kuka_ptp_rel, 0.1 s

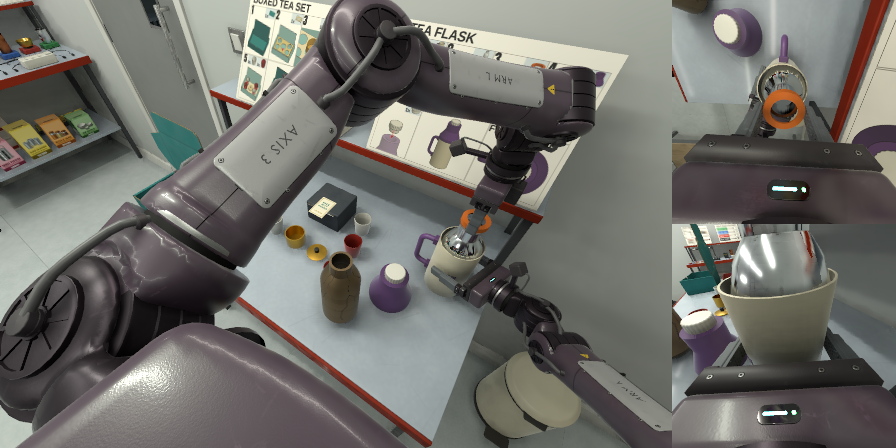R joints 61 9 -115 42 27 35 82, 621 110 92, 24 95 -20, 97 -25 0, 99. L joints 112 4 -131 58 -67 39 57, 623 101 250, 0 0 -100, 100 6 0, 58. Torso joints 850. Base. Head 41 48. Camera 116 52 699, 50 44 -75, 66 -75 0

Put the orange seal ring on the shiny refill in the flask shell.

R: GRIP(89.6)
L: PTP_REL {A1 -0.05, A2 0.07, A3 0.03, A4 0.08, A5 0.04, A6 -0.09, A7 0.03}
L: GRIP(51.7)
